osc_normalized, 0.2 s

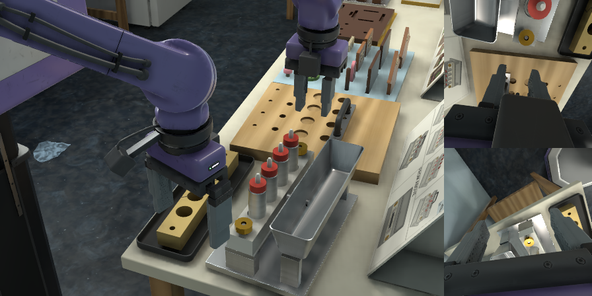R 517 -75 195, 0 0 -100, -99 16 0, 94. L 503 312 166, 0 0 -100, -99 -14 0, 36. Base. Camera 901 -550 724, -47 68 -57, 83 55 -3

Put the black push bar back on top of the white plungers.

[0.000, 0.000, 0.000, 0.000, 0.000, 0.000, -1.00, -0.012, 0.267, -0.067, -0.004, 0.005, 0.029, 0.22, 0.000, 0.000, 0.000]
